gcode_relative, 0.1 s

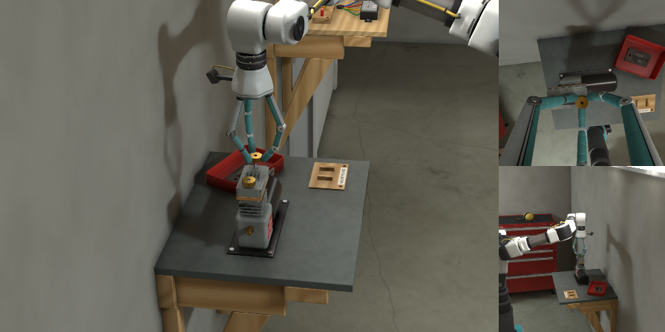R 628 -40 993, 0 0 -100, -72 -70 0, 20, tips 0 -15 198, 14 8 199, -16 9 199. Base. Camera 567 1456 1832, 4 -87 -50, -100 -3 -4

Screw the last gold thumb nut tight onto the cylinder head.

G91 G1 X0.3 Y0.0 Z-3.3 A0.0 B0.0 C0.0 S5.9
